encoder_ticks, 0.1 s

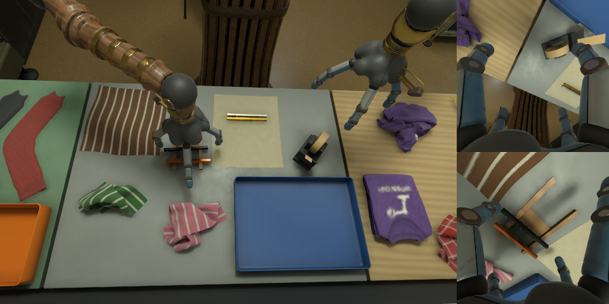R joints 58 55 -107 108 51 -87 -38, 559 -202 55, -1 0 -100, -7 100 0, 170, tips 0 -95 179, 146 0 158, 0 95 179, -146 0 158. L joints 78 56 -99 135 59 -108 -141, 460 287 219, 0 -1 -100, 97 -26 0, 195, tips 0 110 179, 110 0 179, 0 -110 179, -110 0 179. Torso joints 478. Base. Camera 890 -125 800, -37 7 -93, 1 100 7
2712,2672,827,3277,2634,1058,1620,170,0,-95,179,146,0,158,0,95,179,-146,0,158,2941,2680,922,3581,2719,824,444,195,0,110,179,110,0,179,0,-110,179,-110,0,179,478,0,0,2048

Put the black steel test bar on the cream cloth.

2715,2674,825,3267,2633,1065,1607,170,0,-95,179,146,0,158,0,95,179,-146,0,158,2940,2680,922,3581,2719,824,445,195,0,110,179,110,0,179,0,-110,179,-110,0,179,477,0,0,2048
